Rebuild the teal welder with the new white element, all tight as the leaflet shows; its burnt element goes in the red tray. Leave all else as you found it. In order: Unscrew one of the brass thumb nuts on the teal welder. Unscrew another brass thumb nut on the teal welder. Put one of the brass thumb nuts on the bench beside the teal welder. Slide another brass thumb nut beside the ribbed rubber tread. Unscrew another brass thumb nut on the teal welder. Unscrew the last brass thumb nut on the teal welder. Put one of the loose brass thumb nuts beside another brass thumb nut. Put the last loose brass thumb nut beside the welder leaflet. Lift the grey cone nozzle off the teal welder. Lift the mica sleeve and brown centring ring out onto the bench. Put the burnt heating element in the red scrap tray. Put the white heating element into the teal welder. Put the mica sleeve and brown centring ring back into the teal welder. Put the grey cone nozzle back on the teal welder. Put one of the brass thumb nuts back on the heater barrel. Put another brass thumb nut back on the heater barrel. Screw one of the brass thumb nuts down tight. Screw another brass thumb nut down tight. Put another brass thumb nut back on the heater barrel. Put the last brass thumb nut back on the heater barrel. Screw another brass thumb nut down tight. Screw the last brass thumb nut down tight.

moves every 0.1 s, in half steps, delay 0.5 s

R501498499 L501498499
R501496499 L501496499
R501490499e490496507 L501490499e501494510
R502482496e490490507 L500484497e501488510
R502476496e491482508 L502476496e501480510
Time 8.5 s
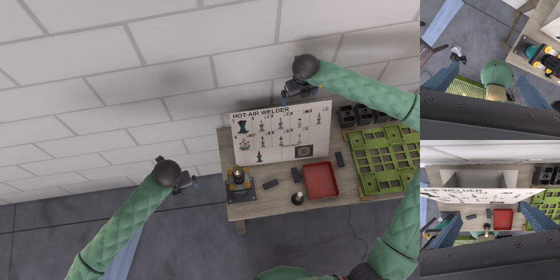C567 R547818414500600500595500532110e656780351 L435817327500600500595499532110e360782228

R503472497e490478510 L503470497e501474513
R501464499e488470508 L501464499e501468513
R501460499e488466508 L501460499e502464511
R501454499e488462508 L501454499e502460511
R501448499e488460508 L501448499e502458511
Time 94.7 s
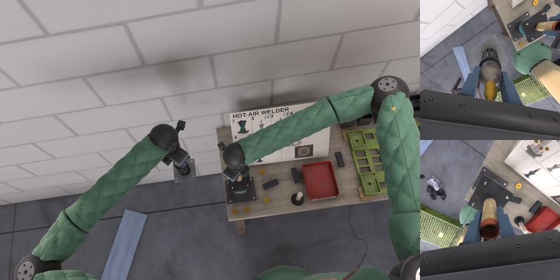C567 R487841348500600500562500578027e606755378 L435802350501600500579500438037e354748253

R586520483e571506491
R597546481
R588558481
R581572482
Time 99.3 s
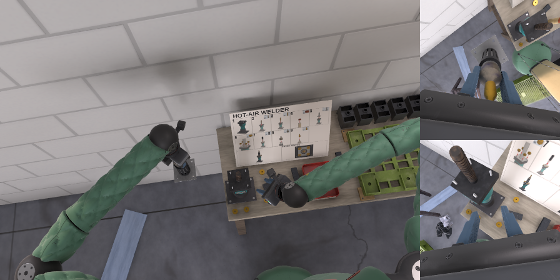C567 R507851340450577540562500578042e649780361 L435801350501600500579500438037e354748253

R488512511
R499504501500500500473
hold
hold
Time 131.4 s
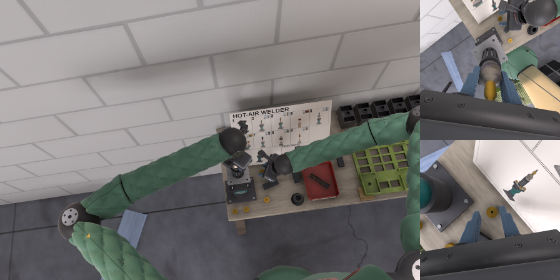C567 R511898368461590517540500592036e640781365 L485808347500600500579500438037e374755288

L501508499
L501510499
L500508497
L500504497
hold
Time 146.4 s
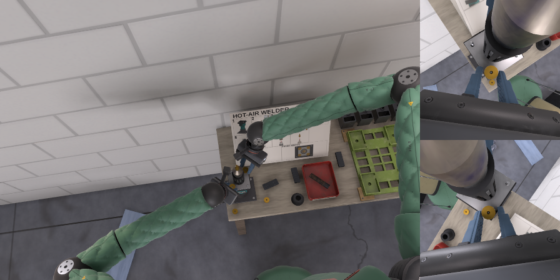C567 R493857357474591467421500562029e618745378 L479857339526590534579500438028e362784252

R516496526 L484498471
R497496514 L503498483
R479498492 L522500506
R474500472 L527500526
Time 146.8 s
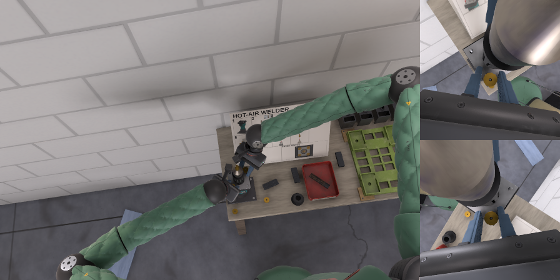C567 R493857355474591467421500562029e616745378 L480858342527590533579500438029e363785255

R485498473 L517498528
R503498483e497506500 L497498514
R521496505e514504498 L481498488
R527496524e521506497 L473498471
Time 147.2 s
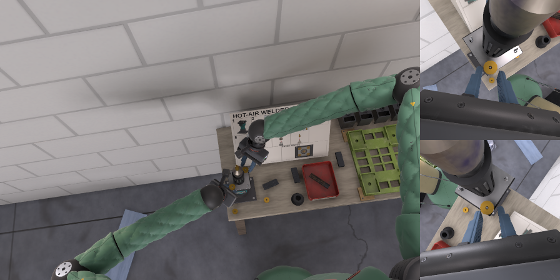C567 R494857359474591467421500562029e619745378 L478857338526590534578500438029e361782251

R515496525 L485498473
R497496514 L503496483
R479498492 L522498506
R475500474 L527498526
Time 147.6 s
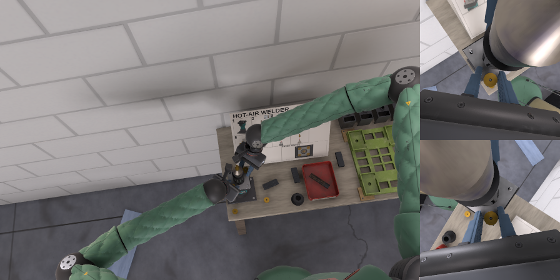C567 R493858355475591467421500562029e616745378 L480858342527590533578500438029e363784255

R485498473 L517498528
R505496485e497504500 L497498514
R521496505e514504498 L481498491500500500500
R527496524e521506497 L474496472
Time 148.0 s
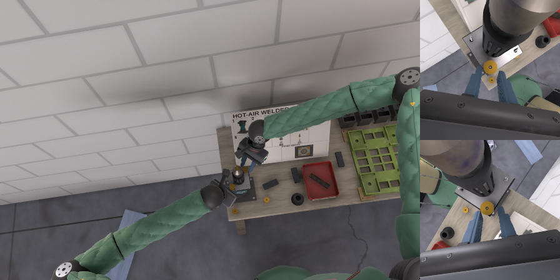C567 R494857359475591467421500562029e619745378 L478857337527590534578500438029e361783250

R515498525 L484496471
R497498514 L503496483
R479498492 L522498506
R475498474 L527498526
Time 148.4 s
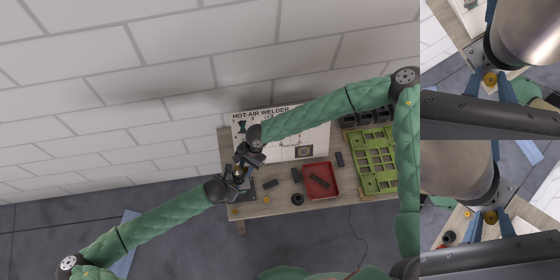C567 R493857355475591467421500562029e616745378 L480858342527591533578499438029e363784255

R485496473 L517498528
R505496485 L497498514e504492516
R521496505e514504498 L481496491
R527496524e521506497 L473496471
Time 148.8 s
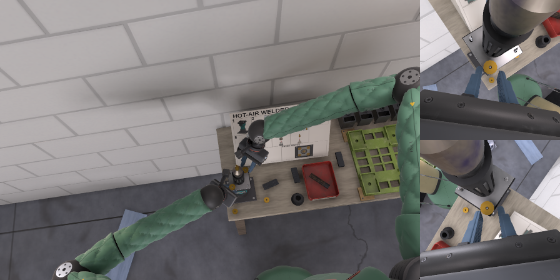C567 R494857359475591467421500562029e619745378 L478858337526590533578500438029e361783250

R513496523e504510499 L484496471
R495498513 L503498483
R479498492 L522500506
R475498474 L527500526
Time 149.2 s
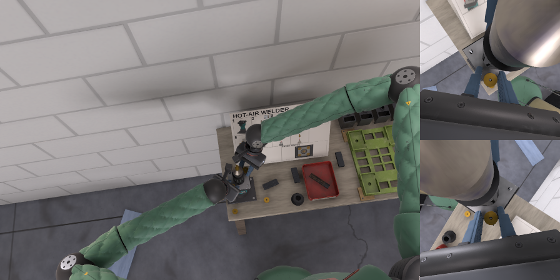C567 R493858355474591467421500562029e616745378 L480858342527591533578500438029e363784255

R487496474 L516498526
R505496485 L498498513
R522496506 L482496489
R527496524e521504497 L473496471
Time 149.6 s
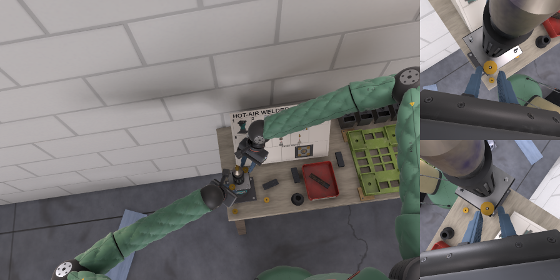C567 R494857359475591467421500562029e618744378 L478857338526590534578500438029e361783251

R515496525 L484498471
R495498513 L503498483
R479500492 L522498506
R475498474 L529498528
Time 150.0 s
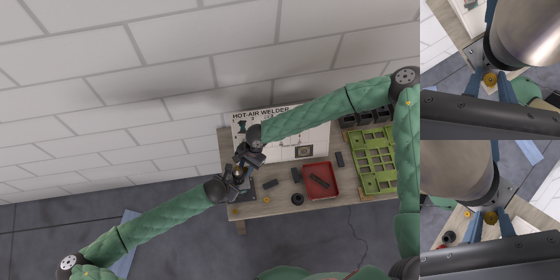C567 R493857355474591467421500562029e616744378 L480858342527591533578500438029e363784255

R487498474 L519498529
R505496485 L498498515
R521496505e514504498 L479496489e489484488
R526496522e521506497 L474496469
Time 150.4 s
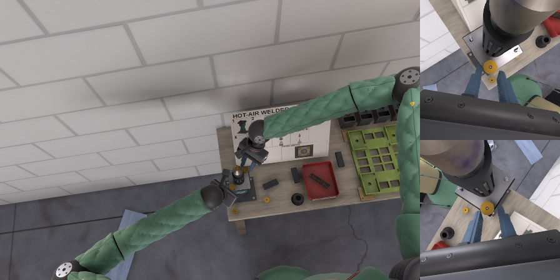C567 R494857359474591467421500562029e619744378 L478858337526591533578500438029e361783250

R515496525e507508499 L484496471
R497498514 L502496482
R479498492 L522498506
R474498475 L529498525
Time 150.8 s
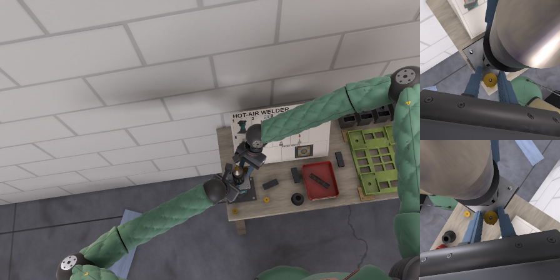C567 R493857355474591467421500562029e616745378 L480858342527591533578499438029e363785255

R478496479 L525498521
L514498506
hold
hold
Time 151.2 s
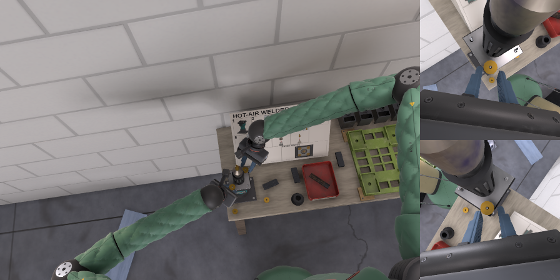C567 R494857359474591467421500562029e619744378 L478858337526590533578500438029e361783251

R502496493 L497498500
R512496492 L489498502
R522496506 L479498489
R526496525e519508496 L475498474
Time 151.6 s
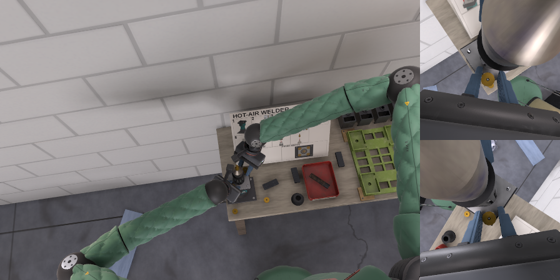C567 R492858356475591467421501562029e615744378 L481858342526591533579500438029e363785256

R516498526e504508499 L485498473
R498498515 L503496483
R481498491 L522498506
R474496472 L527498526e522504545
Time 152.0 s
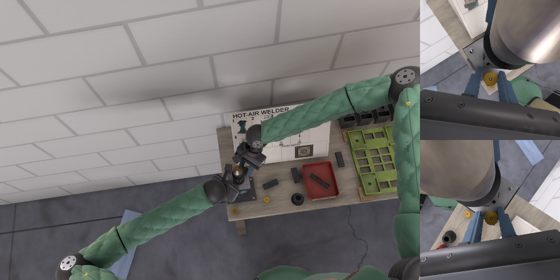C567 R493857355474591467421500562029e616744378 L480858342527590533578500438029e363784255

R485496473 L516498526
R505496485 L497498514
R521496505 L481498488
R527496524 L473496471
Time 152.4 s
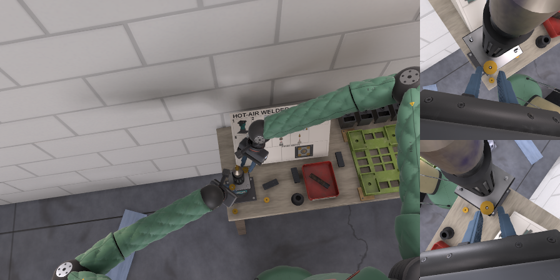C567 R494858359474591467421500562029e619744378 L478858337526590533578500438029e361784250

R515498525 L484496471
R497498514 L503496483
R479498492e469508505 L524498508
R475498474e466508504 L529500528
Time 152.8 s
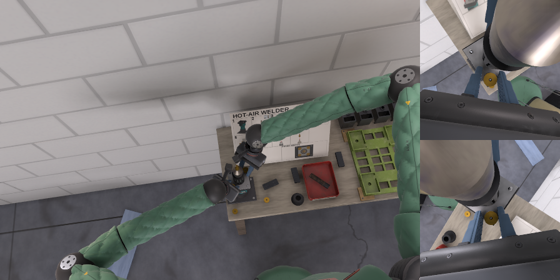C567 R493858355474591467421500562029e616744378 L480858342527590533578500438029e363784255

R485496473e480508502 L517498528
R503496483e500506500 L497498514
R521496505e514508498 L479496489
R527496524e521508497 L473496471
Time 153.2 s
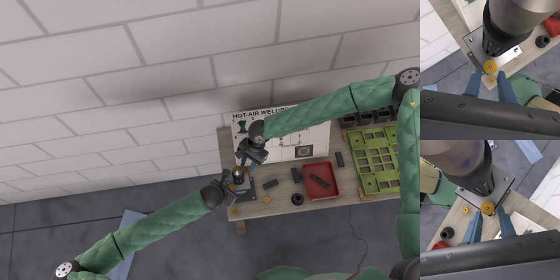C567 R494857359475591467421500562029e619745378 L478857337526590533578500438029e361783250

R515496525 L485496473
R497498514 L503498483
R479498492 L522498506
R475498474 L527498526
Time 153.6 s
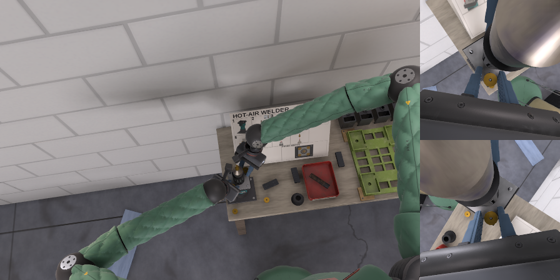C567 R493858355474591467421500562029e616744378 L480858342527590533578499438029e363784255

R487496474 L517498528
R505496485 L498498513
R521496505e514504498 L482496489
R526496522e521506497 L476496471
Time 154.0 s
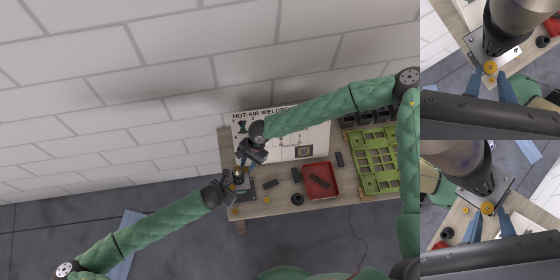C567 R494857359475591467421500562029e619744378 L478858337526590533578500438029e361783250

R515496525e507508499 L484496471
R497498514 L502496482e500498503
R479498492 L521498508e513502532
R475498474 L527498529
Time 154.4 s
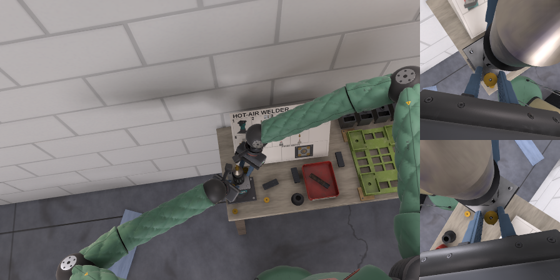C567 R493858355474591467421500562029e616744378 L480858342527591533578500438029e363784255

R487496474 L518500525
R503496483 L498498513
R521496505 L479496489
R527496524 L473496471
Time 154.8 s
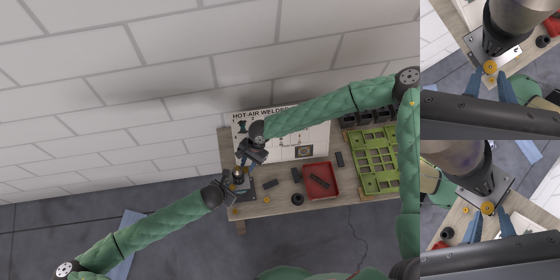C567 R494857359475591467421500562030e618744378 L478858337526591533578500438029e361783250

R515496525 L484496471
R495498513 L503498483
R478498491 L520498506
R473500474e462506506 L529500525
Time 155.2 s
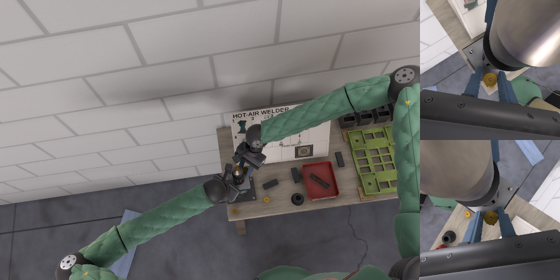C567 R493858355474591467421500562029e615743378 L480858342527590533578500438029e363784255

R479498481 L525498521
R489496494
hold
hold
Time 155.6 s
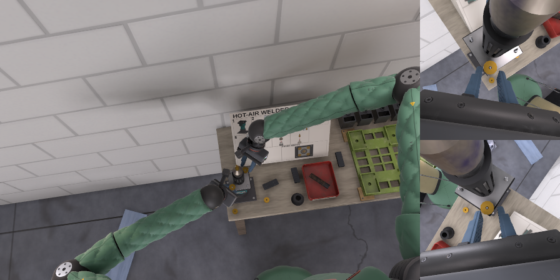C567 R494857359475591467421500562029e619744378 L478858338526590533578500438029e361783250

R502494493 L499496501
R509494492 L489496502
R521498508 L478498488e491482487
R529498525 L474498472e485484473
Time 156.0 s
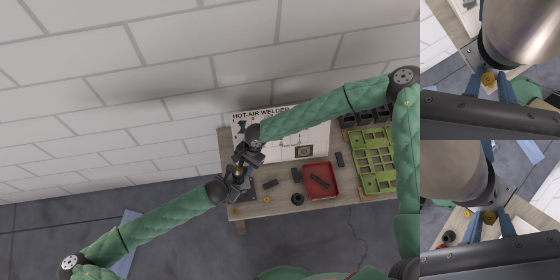C567 R492858356475591467421501562030e615744378 L481858341526591533579500438029e363785256

R516498526 L484496471e491492478
R497498514 L499498479
R479496492 L520496504
R474498472 L527498526
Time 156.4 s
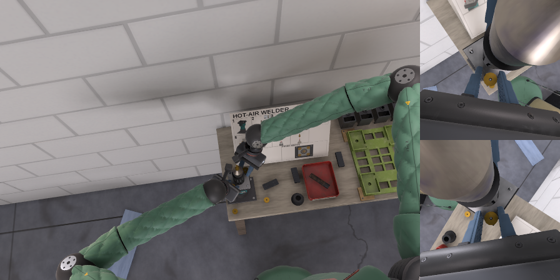C567 R492857355475591467421500562029e615743378 L480858342527590533578500438029e363785255

R485496473 L517498528
R502496482500500503503 L499498517500500500503
R511498500 L490498495
R512498516500498500500 L491498478500496500500
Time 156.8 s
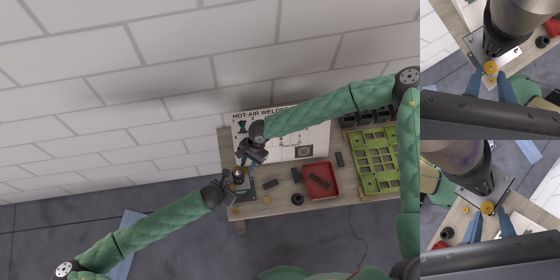C567 R494857359474591467421500562030e618744378 L478858337527590533578500438029e361783250

R508498514500486500500e490510501 L494498479500484500500
R503498503500470500500 L499498490501470501500
R500498500500462500500 L500498497499462501500e514524509
R500498500500462500500 L503498500499462501500
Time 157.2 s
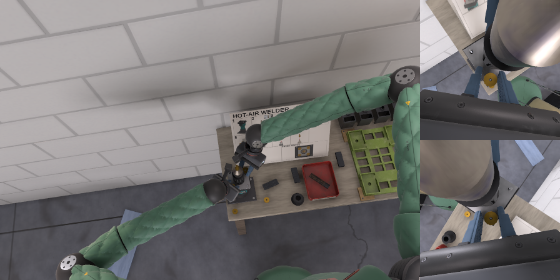C567 R492858355474591467421500561032e616744378 L480858342527590533578499438029e363784255

R504498499500462500500 L506498500500462500500
R504498499500464500500 L506500497500464500500
R501496499501476501500 L503496497501476501500
hold
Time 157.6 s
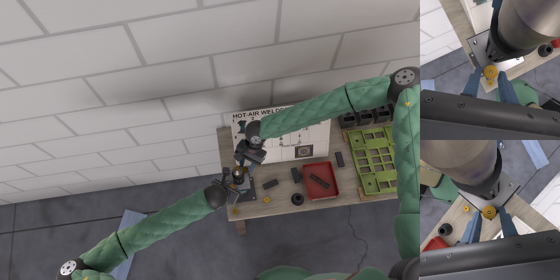C567 R493857358480591463413500549033e616745378 L479858339521590537587500451032e363787252

hold
R503496497500502500480 L501498499500500500481
hold
R503498500500500500500
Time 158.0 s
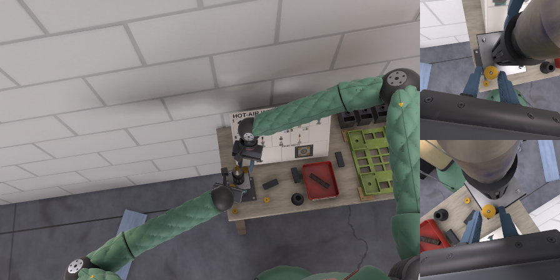C567 R493858358490591459403500524033e611747378 L479858339511591541597499476032e366792253

L500498500
R500498500500502500500 L500498500500504500500
R501498499500516500500e500500500 L500498500500516500500
R501498499500532500500 L500498500501532501500
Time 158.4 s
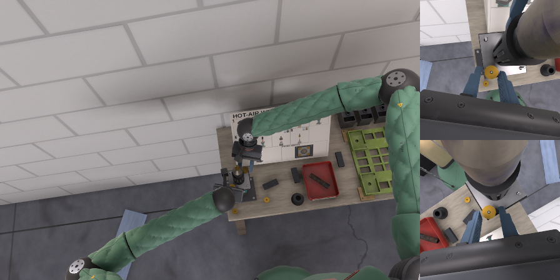C567 R493857358490591459403500523031e611748379 L478858339510591541597500477031e366793253

R501498499500540500500 L500498500501540501500
R501498499500540500500 L500498500501540501500e487464507
R501498499500540500500 L500498500501540501500
R501498499500542500500e513492499 L500498500501542501500
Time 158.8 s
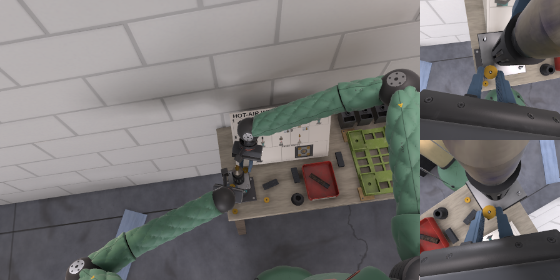C567 R493857358490591459403500524023e611748379 L479858339511591541597500475023e366793253

R501498499500542500500 L500498500501542501500
R501498499500542500500 L500498500501542501500
R501498499500542500500 L500498500501544501500
R501498499500542500500e497488500 L500498500501542501500
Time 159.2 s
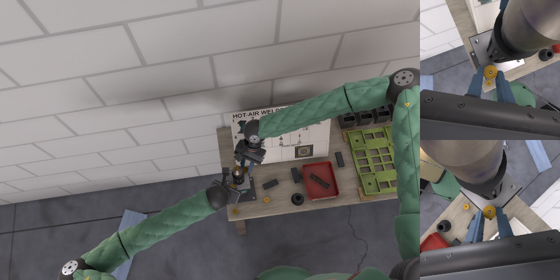C567 R494857358479591463413500549023e615746378 L479858339521591537587499451023e363787252

R500498500500542500500 L500498500501542501500
R500498500500540500500 L499498499501538501500
R500498500500526500500 L499498499501524501500
hold
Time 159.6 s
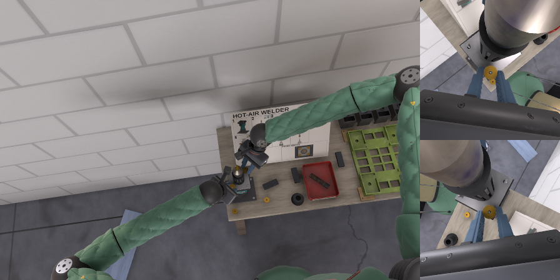C567 R494857357469591471431500572023e619743378 L479858339531590529569499428024e361782253

hold
hold
R500496500500502500510 L500498500500502500510
R500496500500502500508 L500498500500502500509
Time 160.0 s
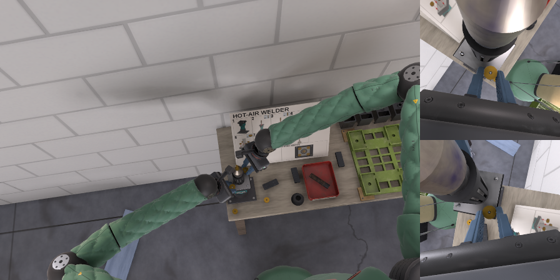C567 R494858357463591480453500588024e620739378 L479858339538590520547499412023e361776256

hold
L502496496501500501500
R502498496500484500500e507532499 L503496494501486501500
R503498497500460500500e516576493 L504496496500460500500
R504498499500440500500e507586493 L506498497500440500500
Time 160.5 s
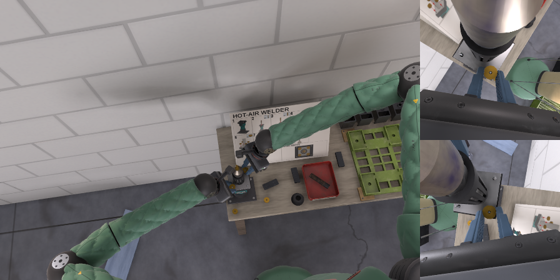C567 R494858357463591481455500589024e620738378 L479858339538590519545499411029e361775256

R506498500500430500500 L504498499500430500500
R501498499500424500500 L506498497500424500500
R499498499500422500500e446524507 L503498497500422500500e527554508
R499498499500428500481 L501500499500428500480
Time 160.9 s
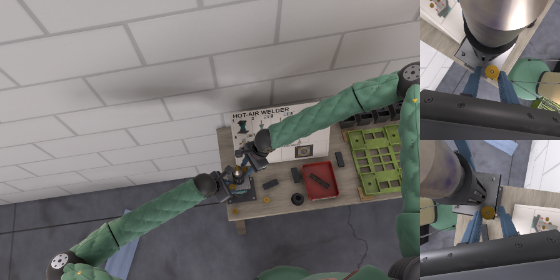C567 R493857358463591479451500587032e621740377 L478858340537591521548500412032e360776255

R499498499500458500500 L501498499500458500500
hold
R501498499
hold
